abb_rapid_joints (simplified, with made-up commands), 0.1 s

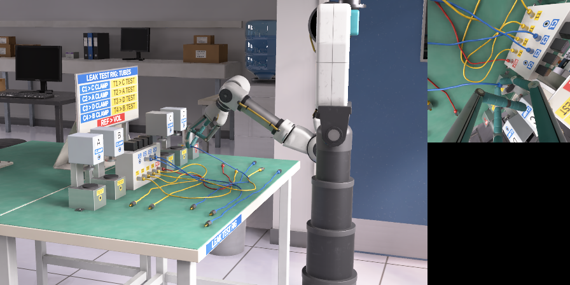R joints -3 0 6 125 -10 -83 13, 513 -376 122, 61 -24 -76, 71 -27 65, 37, tips 0 53 154, 10 3 198, -10 3 198. Torso joints 467. Base. Camera -22 1854 562, 19 -96 -18, -98 -20 0
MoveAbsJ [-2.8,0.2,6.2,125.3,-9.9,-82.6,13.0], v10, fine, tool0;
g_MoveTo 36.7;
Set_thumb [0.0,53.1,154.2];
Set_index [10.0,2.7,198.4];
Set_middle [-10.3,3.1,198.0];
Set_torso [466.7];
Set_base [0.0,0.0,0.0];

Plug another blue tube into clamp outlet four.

MoveAbsJ [0.8,2.9,3.0,120.3,-3.2,-80.6,8.1], v300, fine, tool0;
g_MoveTo 22.0;
Set_thumb [0.0,53.1,154.1];
Set_index [0.8,1.2,195.5];
Set_middle [-0.6,0.6,195.1];
